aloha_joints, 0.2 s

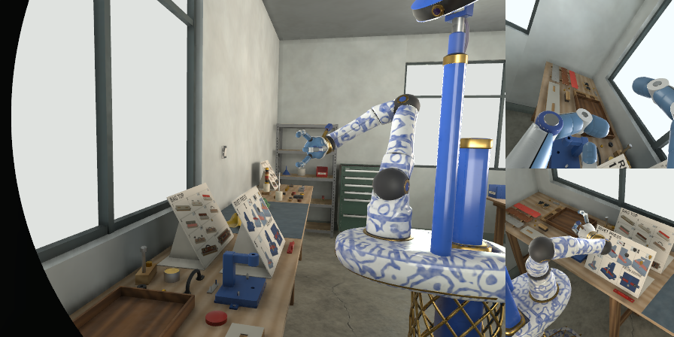R joints -60 -35 -90 130 49 79 -32, 341 14 451, 24 97 -7, 97 -24 0, 70, tips 0 12 127, 51 29 147, -51 29 147. Torso joints 583. Base. Camera 230 1152 485, 26 -96 -9, -96 -26 2
[-1.054, -0.611, -1.576, 2.277, 0.859, 1.387, -0.562, 0.50, 0.000, 0.012, 0.127, 0.051, 0.029, 0.147, -0.051, 0.029, 0.147, 0.583, 0.000, 0.000, 0.000]

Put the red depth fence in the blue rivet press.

[-1.021, -0.578, -1.554, 2.264, 0.834, 1.383, -0.554, 0.49, 0.000, 0.012, 0.126, 0.051, 0.029, 0.147, -0.051, 0.029, 0.147, 0.583, 0.000, 0.000, 0.000]
